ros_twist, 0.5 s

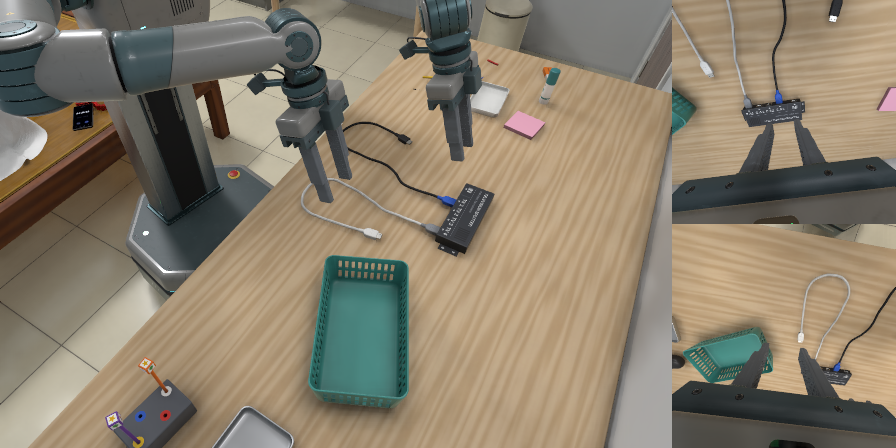R 728 -88 173, 27 6 -96, -21 98 0, 55. L 831 165 154, 31 6 -95, -20 98 0, 38. Camera 1123 -517 758, -43 47 -77, 74 67 0

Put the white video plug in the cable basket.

right_twist: {linear: {x: 0.052, y: 0.094, z: -0.169}, angular: {x: 0.03, y: -0.13, z: 0.09}}
right_gripper: {position: 0.047}
left_twist: {linear: {x: -0.032, y: 0.155, z: 0.038}, angular: {x: 0.00, y: 0.00, z: 0.00}}
left_gripper: {position: 0.038}
